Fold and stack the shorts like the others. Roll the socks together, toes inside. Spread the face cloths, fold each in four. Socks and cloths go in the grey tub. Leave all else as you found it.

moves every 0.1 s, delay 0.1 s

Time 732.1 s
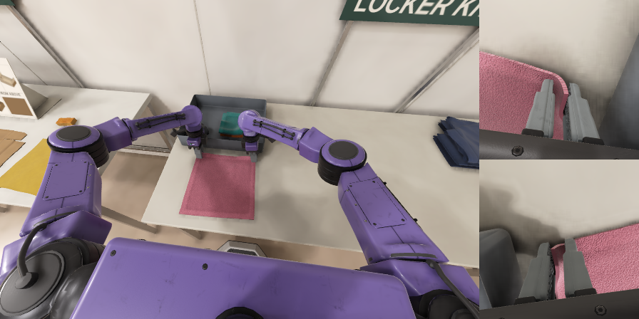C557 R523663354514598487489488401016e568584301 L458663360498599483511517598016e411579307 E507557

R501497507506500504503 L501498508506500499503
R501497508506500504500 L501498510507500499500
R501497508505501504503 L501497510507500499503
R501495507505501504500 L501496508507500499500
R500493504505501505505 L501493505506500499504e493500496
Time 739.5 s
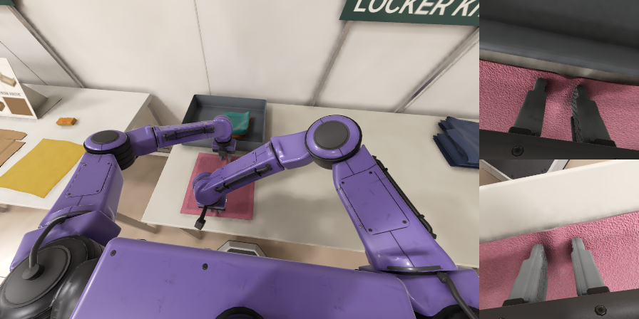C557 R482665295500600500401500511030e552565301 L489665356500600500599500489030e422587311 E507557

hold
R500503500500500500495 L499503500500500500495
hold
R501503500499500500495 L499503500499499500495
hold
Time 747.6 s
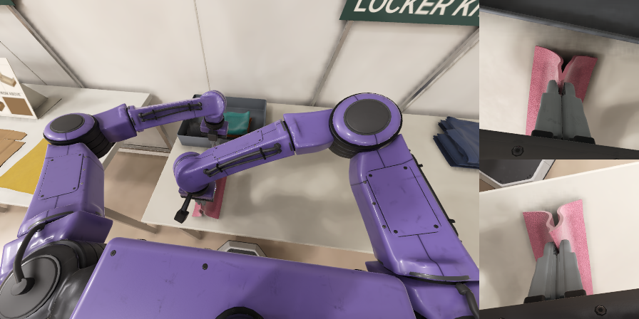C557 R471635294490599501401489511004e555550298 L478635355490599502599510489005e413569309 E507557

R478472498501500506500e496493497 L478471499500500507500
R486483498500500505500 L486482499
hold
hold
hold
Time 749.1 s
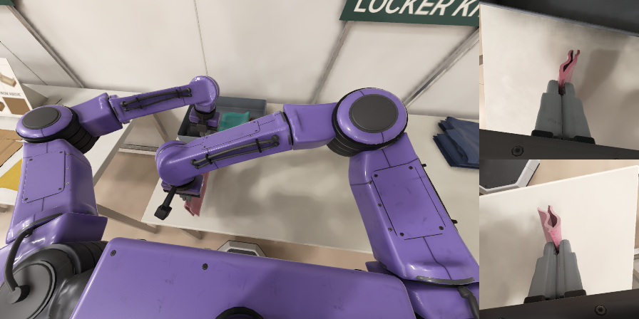C557 R464626294483599501402483511004e554549297 L471626355483599502598517489005e411565307 E507557

hold
hold
hold
hold
hold
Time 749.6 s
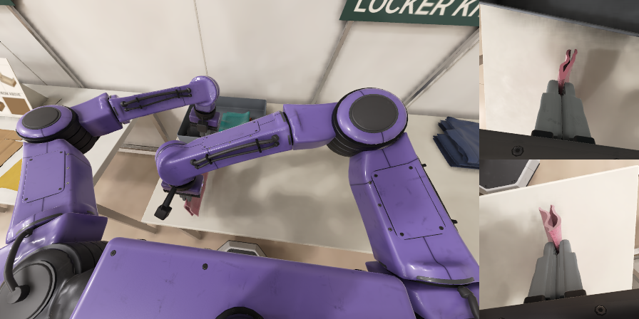C557 R464626294483599501402483511004e554549297 L471626355483599502598517489005e411565307 E507557

hold
hold
hold
hold
hold
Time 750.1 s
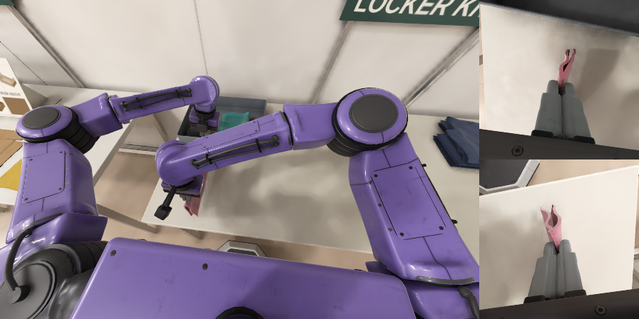C557 R464626294483599501402483511004e554549297 L471626355483599502598517489005e411565307 E507557

hold
hold
R501503500501501503500 L502503499501500502500
R504506500501501504500 L504506499501500504500
R507511499501500506500 L507511499501500506500
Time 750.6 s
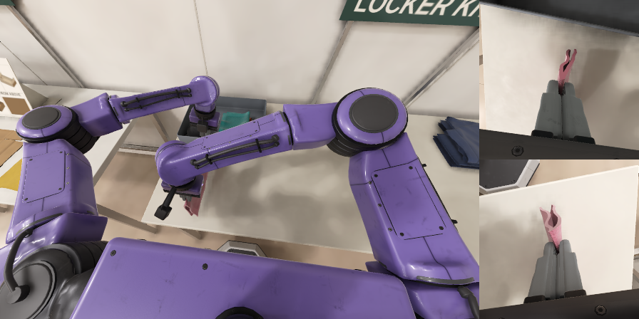C557 R464626294482598502402482511004e555549297 L471626354482598502598518489005e412565308 E507557

R510514498500500506500 L510514499501500506500
R513517498500500507500 L513517498501500506500
R515519498501500507500 L515519498501500506500
R518520498501500508500e526511505 L517520498501500507500
R521521498501500508500e530514505 L521521497501500508500
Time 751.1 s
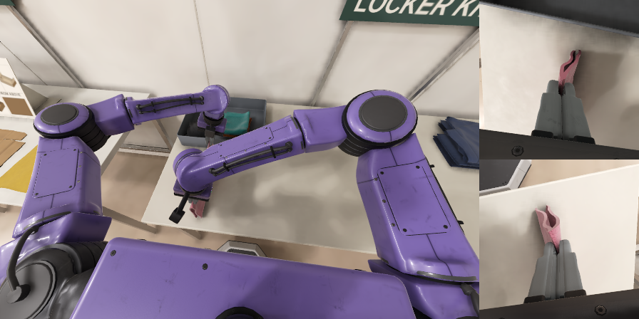C557 R470633293473596503404472511004e563551299 L476634354473596503596527489005e419566311 E507557

R525522497501500508500e533515504 L525522497501500508500
R528523496501500508500 L528523497501500508500
R528524496501500507500 L528525497501500507500
R527525496500500506500 L528525496501500506500e536516507
R527527496500500505500 L527526496501500504500
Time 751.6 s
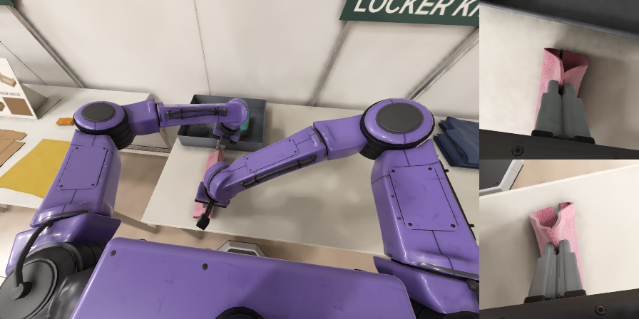C557 R480643292463593504408462510004e576557300 L487643353462593504592538490005e435570316 E507557

R527527496500500504500 L527527496501500504500
R527527497501500503500e526519497 L526526497
R526526497500500503500e525521496 L526525497501500503500
R526525496e525521495 L526525496
R525523496 L526524497
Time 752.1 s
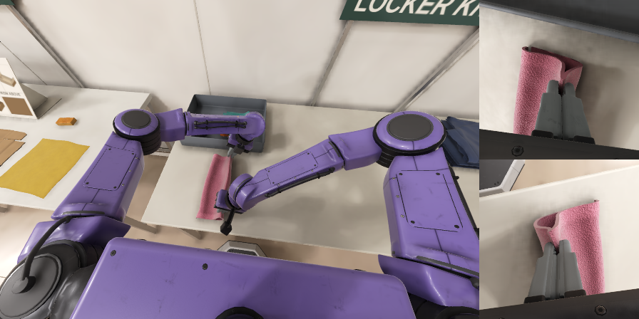C557 R490652291459591504410458510004e587564299 L497652352458591504590542490005e448577316 E507557

R525523497 L525523496
R524521497 L524521497
R521518497 L521518497
R516514497 L516514498
R510508499 L510508499
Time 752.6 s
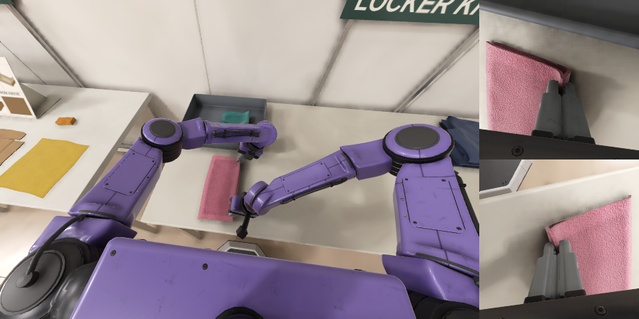C557 R500661290458591504410458510004e595569297 L507661350458591504590542490005e459582314 E507557

hold
R501501500
hold
hold
R501500500500500500510 L501500500500500500503
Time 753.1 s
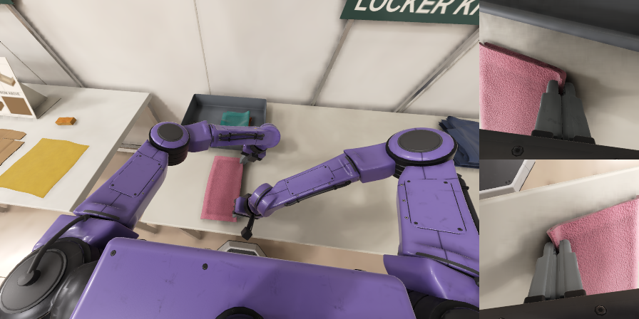C557 R502662290458591504410458510004e596569296 L509662350458591505590542490005e461583314 E507557

R501500500501500500506 L501500500500500500505
R502500500 L502500499
R503499500500500500505 L503499499500500500506
R504499499 L504499499
R505498499500500500504 L505498500
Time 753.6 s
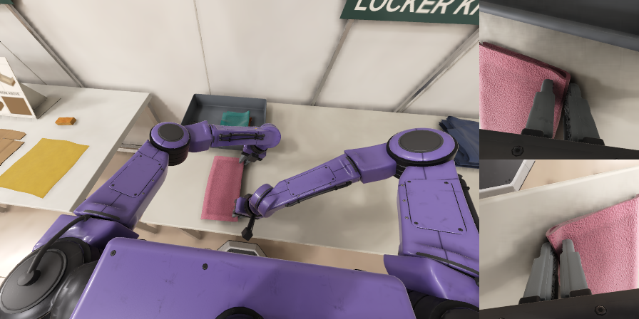C557 R502662290458591505410458510016e597569296 L509662350458591505590542490016e461583314 E507557

R506498499500500498500 L506498500499500498500
R509497499500500497500 L509497499499500496505
R511496499499500495500 L512496498499500495500
R513494499499500494506 L513494498500500494503
R511492499499499493500 L511492498500499493500
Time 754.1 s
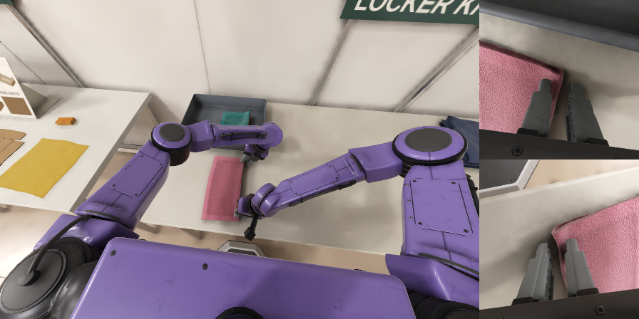C557 R506661289461592504408461510025e598565295 L513661350462592504592539490024e462582314 E507557

R509489499500497492506 L506489499500498492506
R506481500500495491500 L498483500499495491500e477493505
R504473502500492489506 L490476500499493490506
R503467503499491488500e486464498 L484470499499491488500
R503466503499490488505e487468496 L480468498500490488505
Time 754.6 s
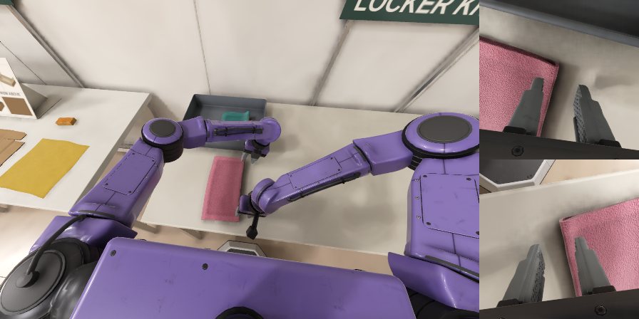C557 R509653289474597502403474503037e593554295 L512654349475597501597525496036e452579316 E507557

R502471504500489489500 L478472497500489489500
R501478504500489490503 L478479497500489491503
R501487505501488493500 L478487496499488493500
R501493506501487495503 L477492496499486495503
R501496508502486497500 L476495496499485496500
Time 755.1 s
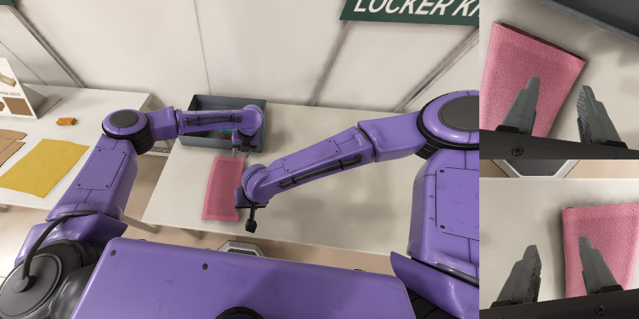C557 R510645291486599499402486489048e589547294 L504646348487599499599513510047e435574316 E507557

R501497508502485498503 L474496495499485497504e469497494
R501497509503485498500 L473496494499485497500e468497493
R501498510503486498503 L472496493500486497503e467498491
R501498511503486498500 L471497493500486497500e467497490
R501498511502486498504 L471497492500486498503e468497489
